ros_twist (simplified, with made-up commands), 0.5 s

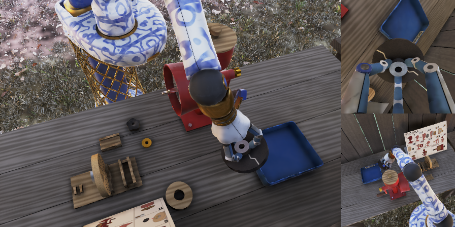R 697 -38 159, 39 28 -88, 91 -25 33, 32, tips 0 -24 146, 22 12 146, -21 12 146. Base. Camera 766 -354 734, -40 36 -84, 67 74 -1

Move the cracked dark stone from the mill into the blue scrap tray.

twist: {linear: {x: 0.000, y: 0.000, z: 0.000}, angular: {x: 0.00, y: 0.00, z: 0.00}}
gripper: {position: 0.018}
thumb: {thumb_x: 0.000, thumb_y: 0.000, thumb_z: 0.000}
index: {index_x: 0.000, index_y: 0.000, index_z: 0.000}
middle: {middle_x: 0.000, middle_y: 0.000, middle_z: 0.000}
cmd_vel: {linear: {x: 0.148, y: 0.170}, angular: {z: 0.001}}
